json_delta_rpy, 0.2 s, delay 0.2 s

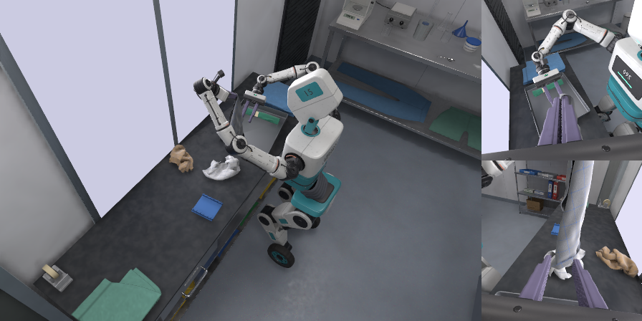R 461 5 241, -19 87 -45, 98 21 0, 41. L 457 156 522, -12 -76 -64, -99 15 1, 3. Base. Camera -290 1231 1639, 33 -53 -78, -81 -58 6

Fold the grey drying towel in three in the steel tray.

{"right": {"position": {"x": 0.0, "y": -1.2, "z": 11.5}, "rotation": {"roll": 0.8, "pitch": 0.1, "yaw": -0.3}, "grip": 0.34}, "left": {"grip": 0.04}}
